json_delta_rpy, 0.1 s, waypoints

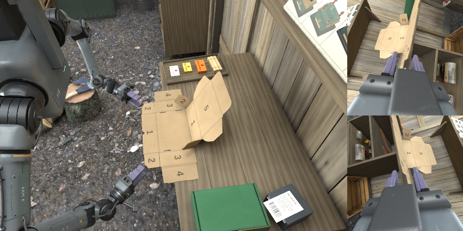R 316 -199 12, 71 71 0, 6 -6 100, 42. L 314 216 13, 71 -70 1, -5 -6 -100, 42. Base. Camera 434 -738 989, 4 65 -76, 99 -12 -5

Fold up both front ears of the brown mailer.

{"right": {"position": {"x": 4.5, "y": 9.3, "z": -9.7}, "rotation": {"roll": -2.7, "pitch": -2.9, "yaw": 4.3}}, "left": {"position": {"x": 6.0, "y": -9.9, "z": -8.4}, "rotation": {"roll": 3.3, "pitch": -2.1, "yaw": -4.8}}}
